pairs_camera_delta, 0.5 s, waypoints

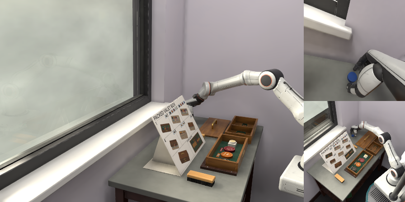R 198 147 1981, -17 98 12, -72 -21 66, 33, tips 21 29 176, 22 104 178, 9 62 105, -14 57 94, -31 55 84. Base. Camera 703, 1 -96 -27

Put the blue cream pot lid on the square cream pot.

position x=+0 y=+2 z=+0 rotation rx=+0.0 ry=+0.0 rz=+0.0 grip=-9 thumb thumb_x=+0 thumb_y=+6 thumb_z=+1 index index_x=-1 index_y=-10 index_z=+0 middle middle_x=+0 middle_y=+0 middle_z=+0 ring ring_x=+0 ring_y=+0 ring_z=+0 little little_x=+1 little_y=+0 little_z=+0 | base forward=+0 left=+0 turn_left=+0.0
